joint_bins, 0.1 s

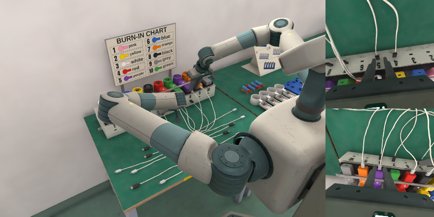R joints 109 25 -115 99 -98 65 -103, 713 -110 946, 39 0 -92, 1 100 0, 25. L joints 95 28 -115 113 -141 71 -78, 707 107 869, 69 0 -73, 0 100 0, 29. Torso joints 651. Base. Camera -161 535 1657, 70 -35 -62, -49 -87 -5

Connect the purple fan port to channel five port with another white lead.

131 126 128 134 128 135 148 50 134 134 129 135 132 129 125 58 128 128 128 128
